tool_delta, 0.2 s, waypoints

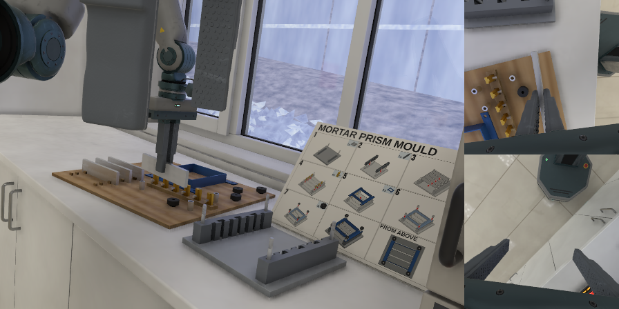R -29 14 232, 0 100 0, 21 0 98, 128. L -134 237 968, -1 100 1, -68 0 -73, 10. Base. Camera 361, 2 19 98, 99 -13 0

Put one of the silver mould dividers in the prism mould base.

R501500499500500500500 L588501496500502502490 B500500500
